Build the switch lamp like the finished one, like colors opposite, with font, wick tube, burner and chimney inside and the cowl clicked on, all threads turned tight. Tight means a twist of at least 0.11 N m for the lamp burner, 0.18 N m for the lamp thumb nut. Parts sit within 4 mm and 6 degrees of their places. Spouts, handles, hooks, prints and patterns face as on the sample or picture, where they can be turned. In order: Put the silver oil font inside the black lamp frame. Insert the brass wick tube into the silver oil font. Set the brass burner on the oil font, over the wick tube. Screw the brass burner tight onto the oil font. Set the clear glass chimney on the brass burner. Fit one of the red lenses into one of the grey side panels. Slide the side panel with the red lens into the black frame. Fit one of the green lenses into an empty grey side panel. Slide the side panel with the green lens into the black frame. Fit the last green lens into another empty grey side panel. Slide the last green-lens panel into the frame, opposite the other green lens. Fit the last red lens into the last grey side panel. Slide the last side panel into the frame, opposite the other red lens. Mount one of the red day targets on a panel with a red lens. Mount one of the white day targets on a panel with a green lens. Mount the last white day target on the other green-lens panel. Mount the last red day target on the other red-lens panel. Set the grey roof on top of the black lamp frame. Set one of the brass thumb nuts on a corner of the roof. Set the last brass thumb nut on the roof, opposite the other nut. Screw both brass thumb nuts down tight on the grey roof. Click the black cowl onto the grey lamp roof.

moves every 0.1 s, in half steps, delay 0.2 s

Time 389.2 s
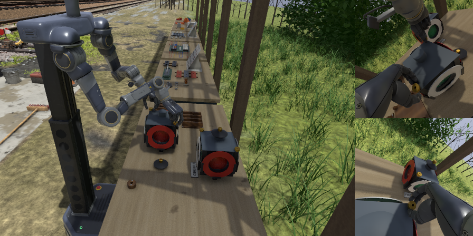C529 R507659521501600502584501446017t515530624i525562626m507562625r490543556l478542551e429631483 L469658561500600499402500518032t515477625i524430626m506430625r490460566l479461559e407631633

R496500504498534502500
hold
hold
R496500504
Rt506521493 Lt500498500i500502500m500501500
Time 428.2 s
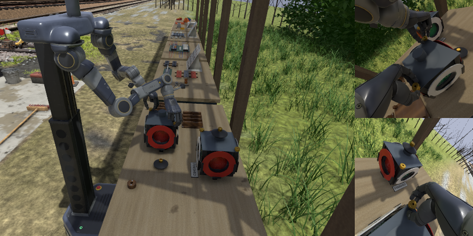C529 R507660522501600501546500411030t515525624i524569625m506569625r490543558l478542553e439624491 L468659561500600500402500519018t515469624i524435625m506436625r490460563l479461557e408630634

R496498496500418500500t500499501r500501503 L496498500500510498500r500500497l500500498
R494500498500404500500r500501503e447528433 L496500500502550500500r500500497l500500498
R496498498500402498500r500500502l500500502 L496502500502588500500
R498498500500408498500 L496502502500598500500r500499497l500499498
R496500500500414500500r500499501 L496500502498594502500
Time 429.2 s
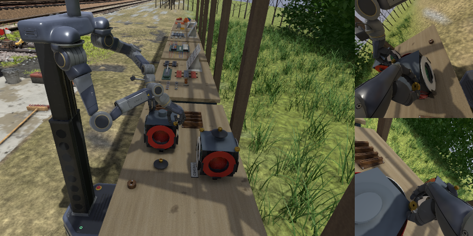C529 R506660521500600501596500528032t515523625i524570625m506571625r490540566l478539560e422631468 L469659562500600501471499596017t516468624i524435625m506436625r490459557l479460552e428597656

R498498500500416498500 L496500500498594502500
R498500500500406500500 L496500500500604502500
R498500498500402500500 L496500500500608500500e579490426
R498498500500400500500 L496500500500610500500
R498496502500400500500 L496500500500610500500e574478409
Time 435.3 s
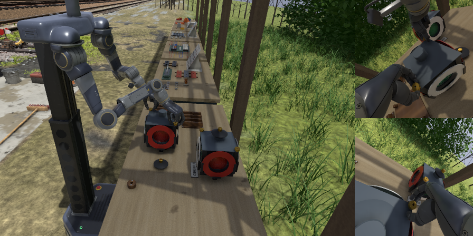C529 R506660521500600500598500479031t515524624i524570626m506570625r490541562l478540555e426631474 L469659561500600500401500517018t515469624i524436626m506437625r490460561l479460555e408630634

R498500500500468500500e492498478 L498500500500538500500
R498500500500436500500r500499501 L496502500500576500500t502484495i498511497r500499498l500499498
R498500500500420500500r500499501 L496502502500594500500t501481494i498512497m500509497
R498498500500418500500 L496502502500596502500t501479493i498513496m500511496r500499498
R498498498502422500500e509476454 L496502500500590502500i498514495m500511495l500499499
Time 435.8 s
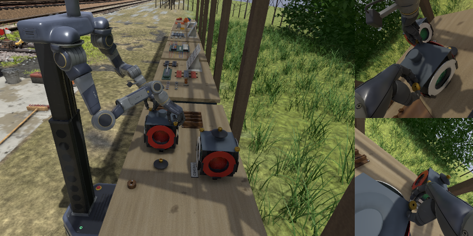C529 R506660521500600500600500503031t515524624i524570626m506570625r490541565l479539559e424631469 L469659561500600500410500544018t516469624i524436626m506437625r490459558l479460553e412623643

R498500498502428498500r500500501 L496502500498584500500t500480493m500512495r499499499e575392532
R498498496502442498500 L496502502498580500500e564418509
R496496498500468500500 L496502502500578500500
R496496500500490500500 L496500502500580500500
L496500502500588500500
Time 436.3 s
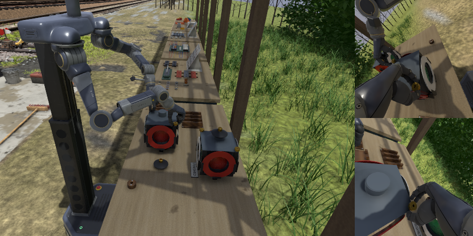C529 R507660521500600501576499566031t515524624i524570626m506570625r490540566l479539559e425626459 L469660562500600500471500596017t516468624i524436625m506437625r490458556l478458551e430594656

L496502502500594502500
L496500500500568502500
hold
L494500502500506500500
Lt497479492i498513496m500509496
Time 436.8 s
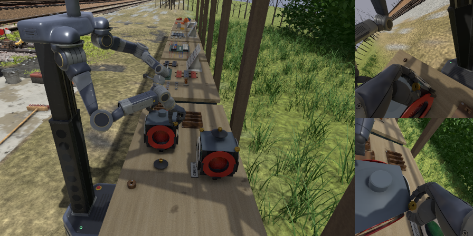C529 R507660521500600501573499569031t515524624i524570626m506570625r490540566l479539559e426625459 L469659561500600500542500591017t517469624i524436625m506438625r489457556l478458551e443593647

L496498502500500500500
hold
hold
hold
hold
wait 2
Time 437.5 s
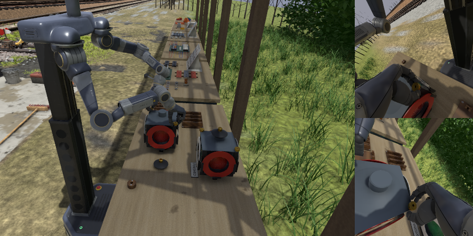C529 R507660521500600501573499569031t515524624i524570626m506570625r490540566l479539559e426625459 L469659561500600500544500590017t516469624i524436626m506437625r489457556l478458551e443593647

hold
Lt497480493m500510496
Lt498489497i499508498m500506498
L496500502t500499500i500501500m500501500
Lt500501500i500499500m500499500
Lt500502500i500497500m500497500
L496500502t500503500i500496500m500496500
Lt500505500i500495500m500495500r500501502l500501501
Lm501495500r500501504l501502503
Lt499503500i499499500m501497500l501502506
Lr500501506l500501504
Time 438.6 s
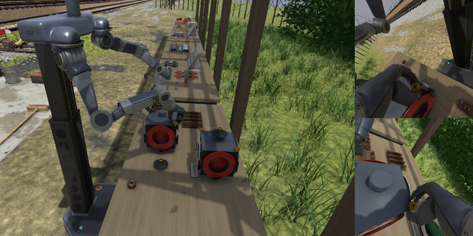C529 R506660521500600501573499569031t515524624i524570626m506570625r490540566l479539559e426625459 L469660562500600500544500590026t516473624i524431626m506432626r490458556l478458551e443593647

Lt499501500m500501500l500500502
Lr500501505l500500502
Lr500500502
L498498500500484500500r500500502
L496500500500452500500l501500501
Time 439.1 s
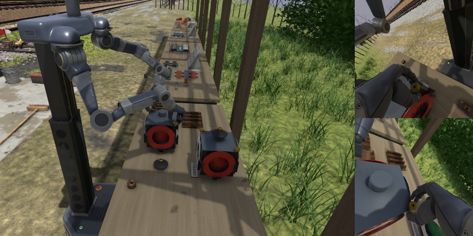C529 R506660521500600501573499569031t515524624i524570626m506570625r490540566l479539559e426625459 L469660562500600500544500590031t515476624i523430626m506430626r490460564l478460557e443593647

L496500500500426500500l501500501e457492539
L496498500500416500500
L496498500500416500500l500500501e447518527
L494500498500418500500e440550513
L498498498500430500500l500501501
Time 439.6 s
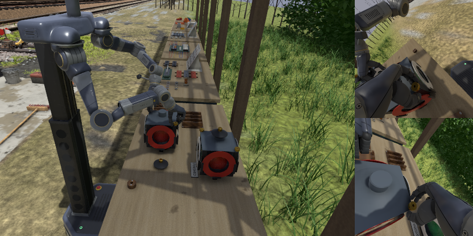C529 R506660521500600501573499569031t515524624i524570626m506570625r490540566l479539559e426625459 L469660562500600500498500600031t515476624i523430626m506430626r490460566l479460559e435592654

L500498498500460500500
hold
hold
hold
hold
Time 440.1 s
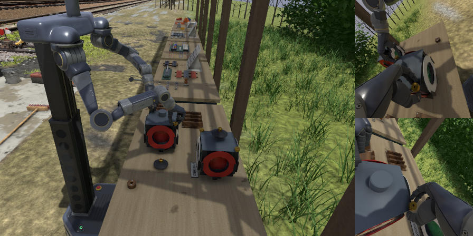C529 R506660521500600501573499569031t515524624i524570626m506570625r490540566l479539559e426625459 L469659561499600500452500588031t515476624i523430626m506430626r490460566l478461560e425601655

hold
hold
L498498498
hold
hold
Rt500503500i500497500m500497500 Lt500498500i500504500m500503500
